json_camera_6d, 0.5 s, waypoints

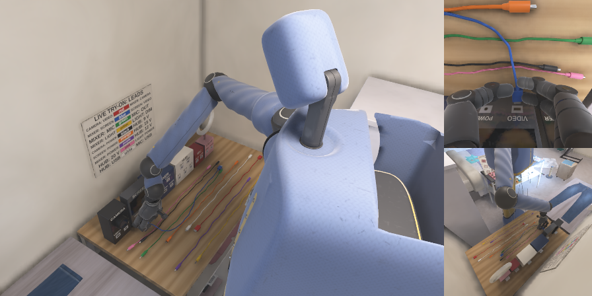R -340 344 1489, -27 67 69, -56 48 -68, 9, tips 0 -19 158, 15 7 161, -15 18 161. Base. Camera 1234, 4 -79 -61
{"arm": {"position": [-0.340, 0.344, 1.489], "rotation": [0.784, 0.569, -0.247, -0.560, 0.478, -0.677], "gripper": 0.009, "thumb": [0.000, -0.019, 0.158], "index": [0.015, 0.007, 0.161], "middle": [-0.015, 0.018, 0.161]}, "base": [0.000, 0.000, 0.000]}

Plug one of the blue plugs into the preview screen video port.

{"arm": {"position": [-0.356, 0.334, 1.495], "rotation": [0.801, 0.518, -0.299, -0.537, 0.402, -0.742], "gripper": 0.000, "thumb": [0.000, -0.001, 0.148], "index": [0.015, -0.009, 0.152], "middle": [-0.015, 0.002, 0.153]}, "base": [0.000, 0.000, -0.001]}
